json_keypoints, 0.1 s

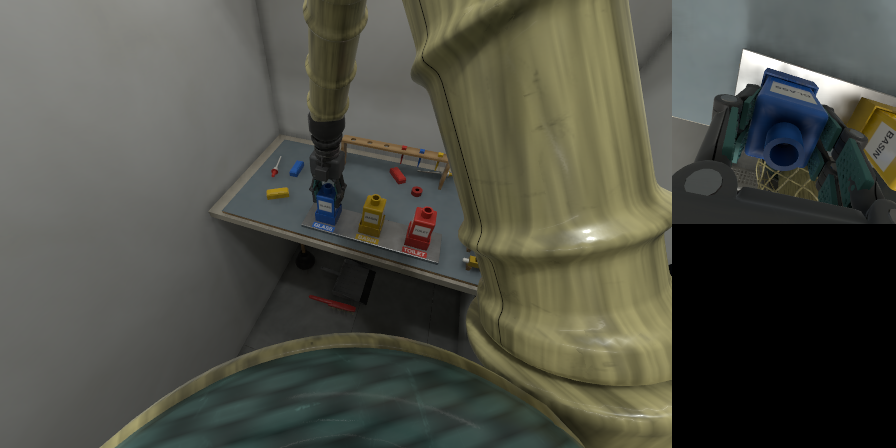R 679 -121 112, 0 0 -100, -54 -84 0, 55. Camera 126 -18 643, 63 -15 -76, -22 -97 0
{"arm": {"points": [679.8, -121.8, 232.1, 699.5, -89.6, 112.1, 659.1, -153.1, 112.1]}}

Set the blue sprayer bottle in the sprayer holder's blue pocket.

{"arm": {"points": [679.9, -122.0, 230.9, 704.6, -82.8, 110.9, 654.3, -160.3, 110.8]}}
